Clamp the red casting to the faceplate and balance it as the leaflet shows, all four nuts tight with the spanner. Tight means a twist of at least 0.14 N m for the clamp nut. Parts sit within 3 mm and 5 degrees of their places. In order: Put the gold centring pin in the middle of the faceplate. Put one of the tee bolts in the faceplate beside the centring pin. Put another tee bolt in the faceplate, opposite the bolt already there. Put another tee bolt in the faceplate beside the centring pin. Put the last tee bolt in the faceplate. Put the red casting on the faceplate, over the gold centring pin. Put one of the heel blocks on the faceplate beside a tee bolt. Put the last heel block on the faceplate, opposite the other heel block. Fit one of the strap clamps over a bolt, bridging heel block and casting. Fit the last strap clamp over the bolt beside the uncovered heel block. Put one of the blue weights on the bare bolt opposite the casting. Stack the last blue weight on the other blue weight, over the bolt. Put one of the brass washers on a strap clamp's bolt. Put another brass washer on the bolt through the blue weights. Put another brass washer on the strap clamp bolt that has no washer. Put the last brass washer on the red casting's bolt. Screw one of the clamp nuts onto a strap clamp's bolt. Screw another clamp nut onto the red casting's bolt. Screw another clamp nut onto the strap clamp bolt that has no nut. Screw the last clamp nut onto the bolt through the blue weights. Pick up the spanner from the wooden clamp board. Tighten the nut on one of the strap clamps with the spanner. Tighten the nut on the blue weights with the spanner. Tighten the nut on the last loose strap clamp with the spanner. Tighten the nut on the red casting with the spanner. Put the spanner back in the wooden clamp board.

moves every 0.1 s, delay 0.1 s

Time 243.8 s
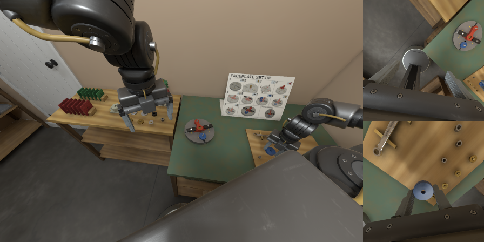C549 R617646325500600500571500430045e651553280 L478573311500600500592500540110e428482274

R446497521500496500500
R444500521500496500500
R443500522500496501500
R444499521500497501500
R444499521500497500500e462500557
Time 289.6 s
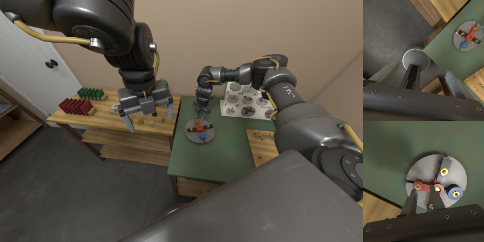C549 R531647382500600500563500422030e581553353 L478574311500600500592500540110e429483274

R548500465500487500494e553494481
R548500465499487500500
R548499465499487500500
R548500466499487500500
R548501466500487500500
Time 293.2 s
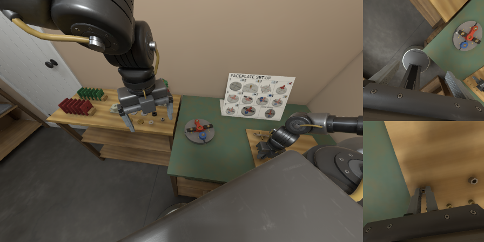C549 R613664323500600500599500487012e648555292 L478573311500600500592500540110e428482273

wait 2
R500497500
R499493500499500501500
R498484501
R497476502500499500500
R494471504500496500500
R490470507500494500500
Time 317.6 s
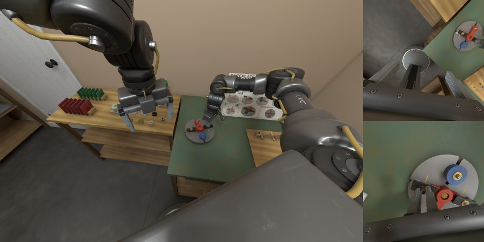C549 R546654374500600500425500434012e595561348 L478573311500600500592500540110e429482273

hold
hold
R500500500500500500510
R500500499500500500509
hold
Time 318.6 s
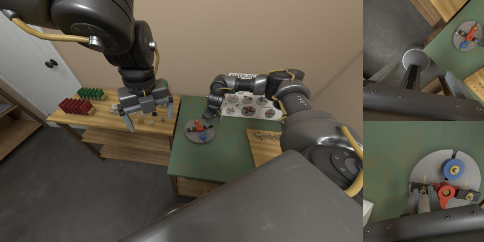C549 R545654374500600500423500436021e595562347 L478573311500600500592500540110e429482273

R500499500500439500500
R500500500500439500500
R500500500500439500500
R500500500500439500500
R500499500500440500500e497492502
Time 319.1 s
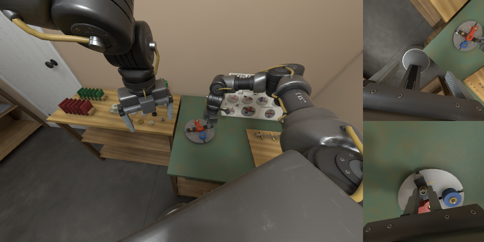C549 R546654374500600500506500400021e593558348 L478573311500600500592500540110e429482273

R500499500500439500500
R500500499500439500500
R500500499500439500500e497489501
R499500500500439500500
R499499500500438500500
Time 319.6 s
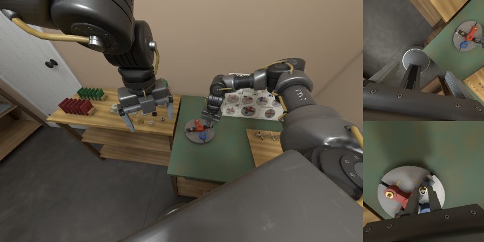C549 R546654374500600500593500463021e592555349 L478573311500600500592500540110e429482273

R500500500500438500500
R500500500500439501500
R501500500500439500500e497489502
R500499500500440500500
R499499500500439500500e499497501
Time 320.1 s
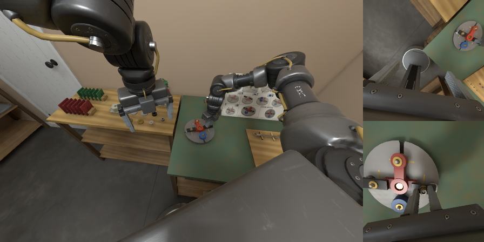C549 R546654374500600500578500562021e590550350 L478573311500600500592500540110e428482273

R499500500500438500500
R501501499500440500500e503502500
R501500500500458500500
R500500500500480500500
hold
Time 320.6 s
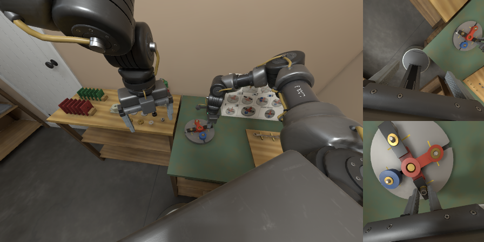C549 R546654374500600500501500600021e590550350 L478573311500600500592500540110e428483274

R499499500500500500479
R500499500
hold
hold
R500500499500502500500
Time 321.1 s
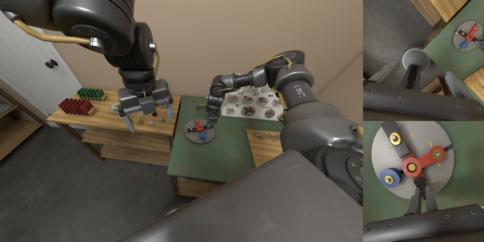C549 R545654374500600500499500600012e590550350 L478574311500600500592500540110e429483274

R500500499500519500500
R500500499500541500500
R500500500500556500500
R500500499500560500500
R500500499500561500500
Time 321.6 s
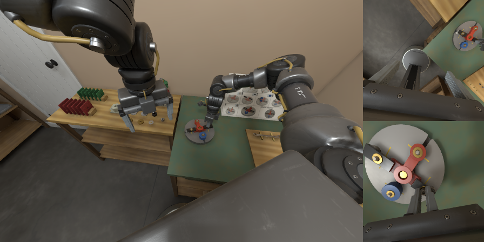C549 R545654374500600501544500590012e591552350 L478573311500600500592500540110e429483273

R500500499500561500500
R500500499499561500500
R500500499499561500500
R500500499500560500500e502507499
R500500499500560500500
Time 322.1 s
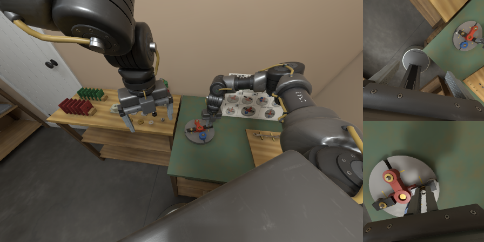C549 R546654374500600500600500497012e593557349 L478573311500600500592500540110e429482273

R500500499500561500500
R500500499499561500500
R500500499499561500500e499505500
R500500499500561500500
R500500499500562500500
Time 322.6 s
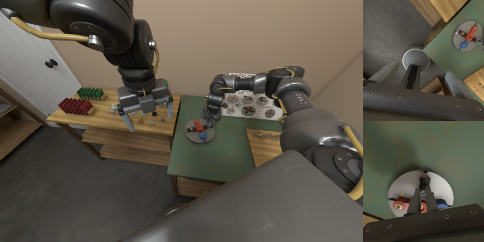C549 R546654374500600500548500412012e594560348 L478573311500600500592500540110e428482273

R500500499500561500500e501504499
R500500499499562500500e498499501
R499500500499561500500
R499500500500561500500e501503499
R500500500500560500500e499498501
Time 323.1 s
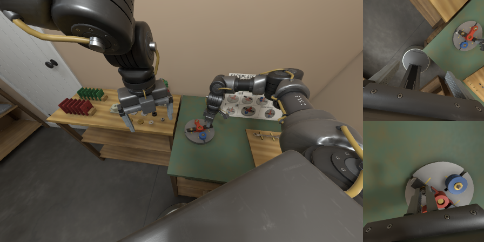C549 R546654374500600499448500415012e594562348 L478573311500600500592500540110e429482273

R500500499500543500500
R500500500500521500500
hold
hold
R500500500500500500510
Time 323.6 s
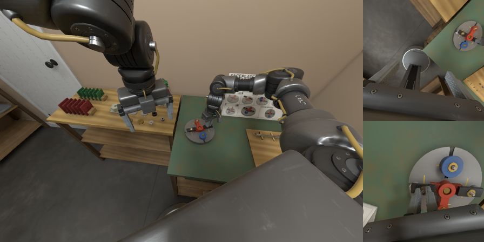C549 R546654374500600499414500449012e594561348 L478573311500600500592500540110e429482273

R500500500500500500509
hold
hold
R500500500500498500500
R500499500500481500500
R500499500500459500500
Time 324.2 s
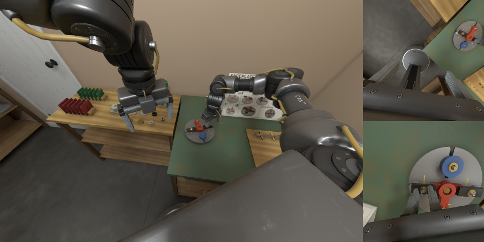C549 R546654374500600499414500449021e594561348 L478573311500600500592500540110e429482273

R499500499500443500500e497491502
R500500499500439500500
R500499500500439500500
R500500500500439501500
R500500500500438501500e499491501
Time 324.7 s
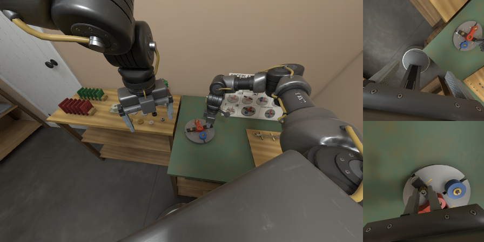C549 R546654374501600500483500401021e593558349 L478573311500600500592500540110e429482273

R500500500500438500500
R500499500500438500500
R499499499500439500500
R500500500500439500500e495489502
R500500500501438500500
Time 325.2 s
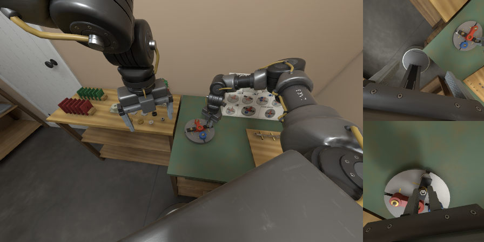C549 R546654374500600500577500436021e592554349 L478573311500600500592500540110e429482273

R500500500501439500500
R500500499500439500500
R500500500500439500500
R500500500500439500500
R500500500500439500500e499496501
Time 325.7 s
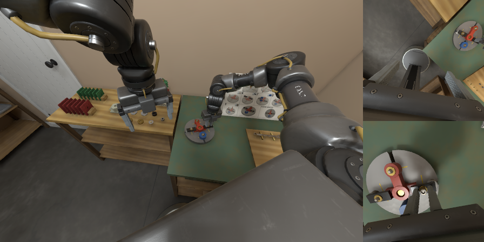C549 R546654374500600500594500535021e590550350 L478573311500600500592500540110e429482273

R500499500500438500500
R500499500500439500500e502501500
R500500500500440500500
R500500500500457500500
R500500500500480500500
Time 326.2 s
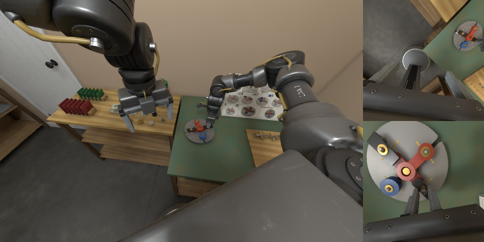C549 R546654374500600500517500599021e590550350 L478574311500600500592500540110e429483274

hold
R500500500500500500497
R500499500500500500496
R500499500500500500497
hold
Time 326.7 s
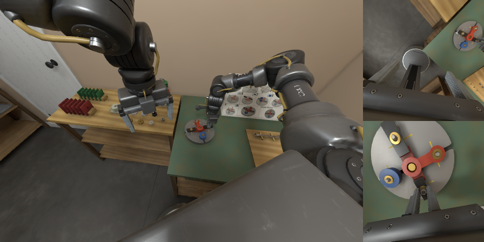C549 R546654374500600500499500600017e590549350 L478573311500600500592500540110e429483274

R500500499500500500497
hold
R500500500500500500497
hold
R500500500500502500500
R500500499500518500496
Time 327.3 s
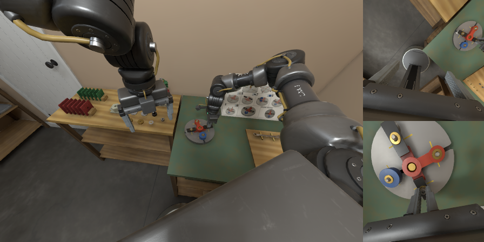C549 R546654374500600500499500600012e590549350 L478573311500600500592500540110e429483274

R500500500500538500508
R500500500500551500500
R500500500500555500500
R500500500500556500500
R500500500500556500500
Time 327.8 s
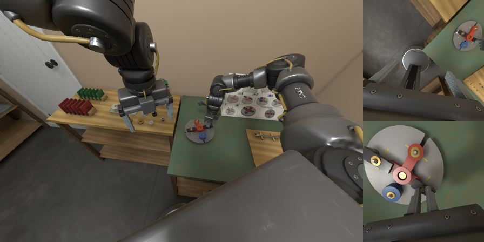C549 R546654374500600500557500582012e591552350 L478573311500600500592500540110e428483274

R500500500500556500500e501506500
R500500500500556500500
R500500500500556500500
R499500500500556500500
R500500500500556500500
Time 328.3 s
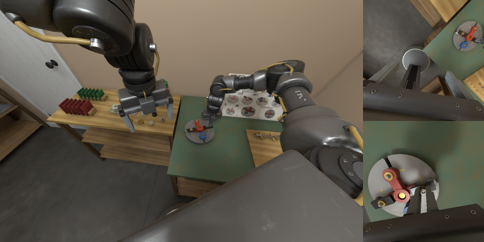C549 R546655374500600500600500501013e593556349 L478574311500600500592500540110e429483274

R500500500500556500500e502504499
R500500500500556500500
R500500500500556499500
R500500500500556499500
R500500499500556500500
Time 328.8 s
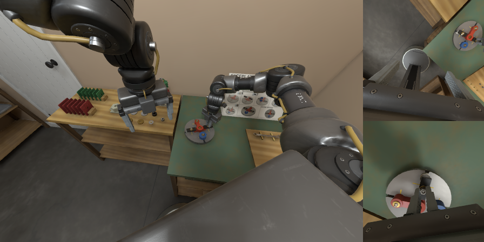C549 R546654374500600500558500418013e594559348 L478573311500600500592500540110e429482273

R500500499500556500500
R500500499500555500500e501505499
R500500499499540500500
hold
R500500499500504500500
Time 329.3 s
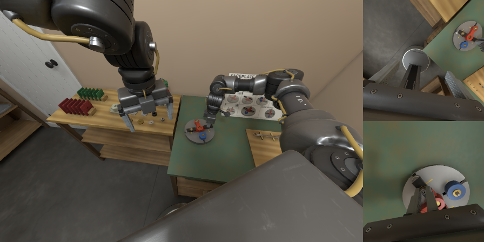C549 R545654374500600500473500404013e594562348 L478573311500600500592500540110e428482273

hold
R500500500500500500500
R500500500499504500500
R500500500500513500500
R500500499500521500500e500501500
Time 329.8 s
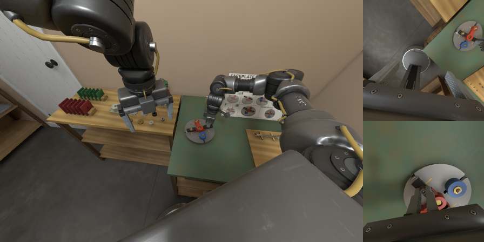C549 R546654374500600500468500405013e595562348 L478573311500600500592500540110e429482274

R500500499500525500500e499496501
R500500499499526500500
R500500499500526500500
R500500499500524500500
R500500499500517500500e500500500
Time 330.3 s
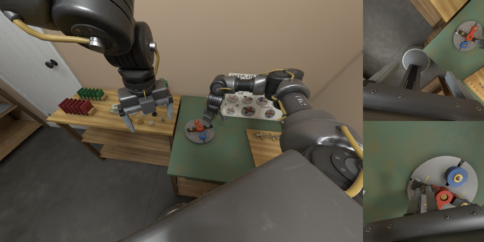C549 R546654374500600500433500426013e595562348 L478573311500600500592500540110e429482273

R500500499499512500500
R500500499500509500500
R500500499500508500500
R500500499500508500500
R500500499499511500500
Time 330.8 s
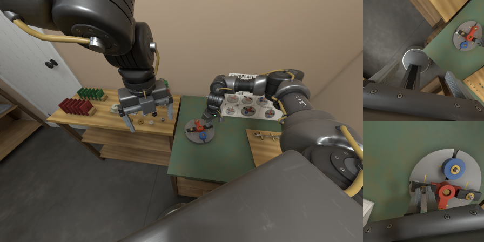C549 R546654374500600500418500442013e595562347 L478573311500600500592500540110e429483273

R500500499500517500500
R500500499500520500500
R499500499500517500500
R499500499500512500500
R499500498500509500500
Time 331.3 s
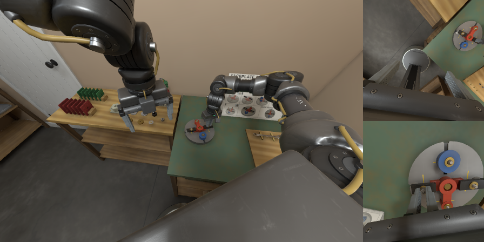C549 R546654374500600500406500466013e595564347 L478573311500600500592500540110e428483273

R500500500500497500500
hold
hold
hold
hold
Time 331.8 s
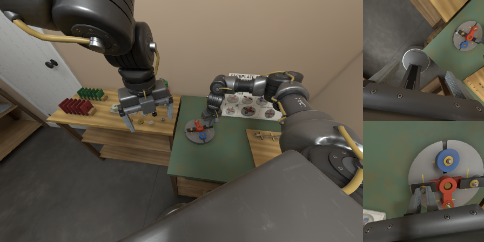C549 R546654374500600500406500467013e595564347 L478573311500600500592500540110e429483274

R500500499500500500511
hold
hold
hold
R500499500
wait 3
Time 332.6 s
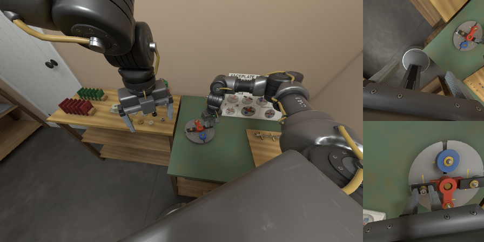C549 R546654374500600500406500467024e595564347 L478573311500600500592500540110e429483273

R500493500e500493501
R501486499e502487501
R506479497500497500500
R514477493500493500500
R528483488500488500500
R540492483500483500500
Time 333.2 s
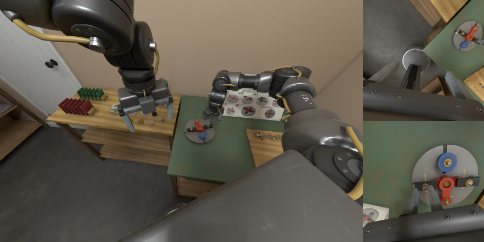C549 R548647373500600500407500463024e599559346 L478573311500600500592500540110e429482273

R548499479499480500500
R548500479499480500500
R549500478500480500500
R548500479500479500500
R548500478500479500500
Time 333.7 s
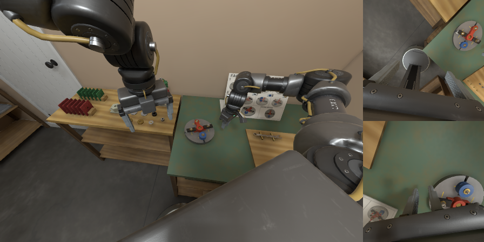C549 R570645364500600500423500436024e618556334 L478573311500600500592500540110e428482273

R547500479500480500500
R548500479500480500500
R548500479500479499500
R547500479500479499500
R547499479500480500500
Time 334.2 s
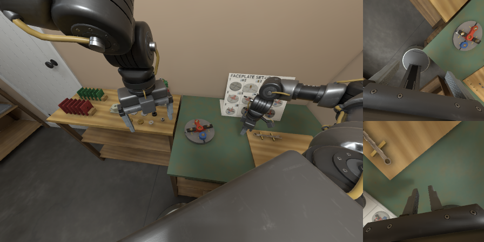C549 R594645353500600500450500413024e636555316 L478573311500600500592500540110e428482273

R547499479500480500500
R548500480500480500500
R548500480500479500500
R547500479500479500500e514496463
R547499479500479499500e512498464
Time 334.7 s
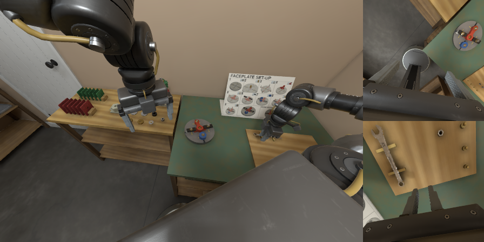C549 R618645343500600500483500401024e647552296 L478573311500600500592500540110e428482274

R548500479500479499500e511498466
R548500479500480500500
R548500478500480500500
R548501479500480500500
R546505480500481500500
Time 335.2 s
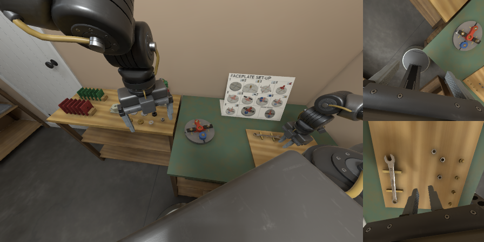C549 R642645332500600500518500402024e652550279 L478573311500600500592500540110e428483274

R541516482500484499500
R533527486501488499500e501505496
R520531492500493500500
R510527496500496500500
R502515499
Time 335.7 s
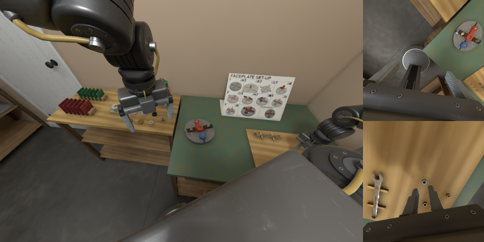C549 R660654325500600500541500409024e652550275 L478573311500600500592500540110e428482274

R500505499
R499500500
hold
hold
R500507500
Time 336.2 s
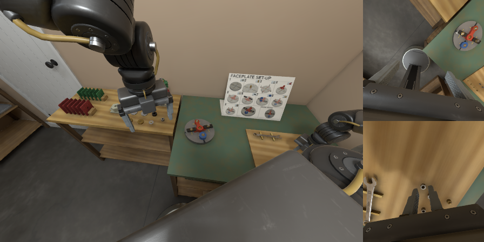C549 R660658324500600500543500410024e652551277 L478573311500600500592500540110e429482274

R499514500
R499516500
R500512500
R500506500501499500500
R500502499
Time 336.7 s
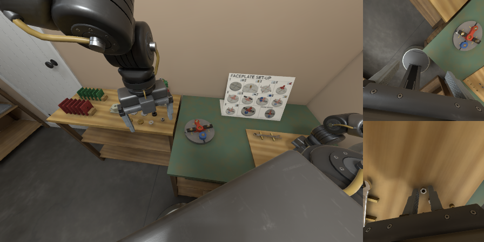C549 R660663324500600500543500409024e652552280 L478573311500600500592500540110e428482273

hold
hold
R500500500500500500476
hold
hold
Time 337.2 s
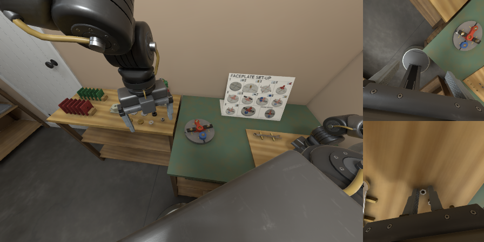C549 R660664324500600500543500410024e652552280 L478573311500600500592500540110e428482274

R499499500
hold
hold
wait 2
R500492500
R500484500
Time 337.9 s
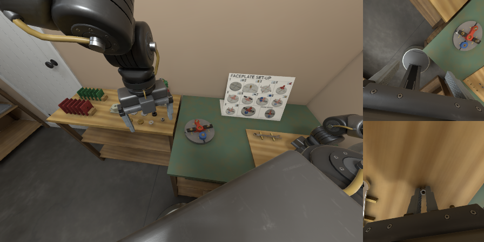C549 R660664324500600500543500410012e652552280 L478573311500600500592500540110e428482273

R499476500
R496472501499498500500
R491470503499496500500e502495489
R484471507500493500500
R474476512500489500500
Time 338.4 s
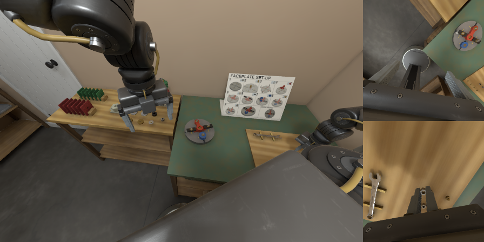C549 R659653325500600500546500411012e653549275 L478573311500600500592500540110e428482274

R465483516500485500500
R458491519500482500500
R455497521500480500500
R454500521499479500500
R454500520499479500500
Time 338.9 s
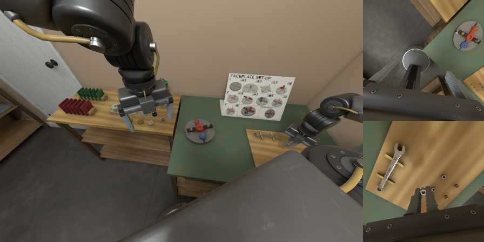C549 R642646333500600500567500426012e652548280 L478573311500600500592500540110e429482274

R454500520500479501500
R454500521500479501500
R453500521500479501500
R453500521500479500500
R454500521500480500500
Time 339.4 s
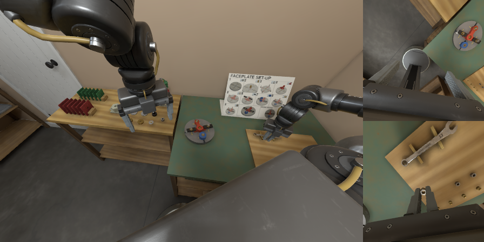C549 R621646342500600500587500451012e647551296 L478573311500600500592500540110e428482274

R454499521500479500500
R454499520500479500500
R454500520500479500500
R454500521500479500500e473504538
R453500521501479500500
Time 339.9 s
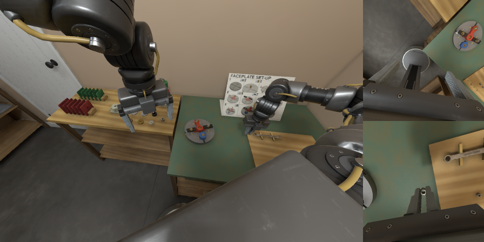C549 R596646353500600500599500489012e637556314 L478573311500600500592500540110e428482274

R453499521501479500500
R454500520500479500500
R454500521500479500500e462499535
R453500521500479500500e461491533
R453499521500479500500e457488533
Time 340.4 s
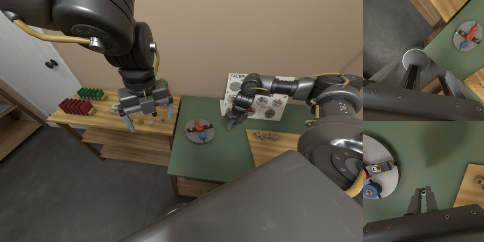C549 R576646362500600500598500521012e620557332 L478573311500600500592500540110e429482274

R454499521500479500500e458494527
R454498521500479500500e457498525
R454500520500479500500e456499522 Le500498502
R455501520500479500500e455500520
R454499521500479501500e454498518
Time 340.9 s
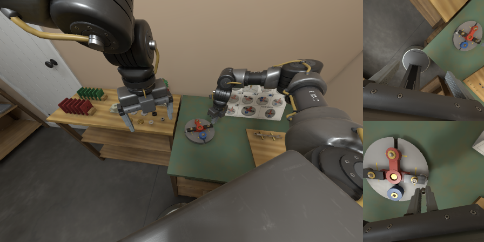C549 R551645374501600500582500558012e599553347 L478573311500600500592500540110e429482273

R457502519501480500500e455499515
R461502517501482500500
R473510511501486500500
R486513507500492501500
R496511502
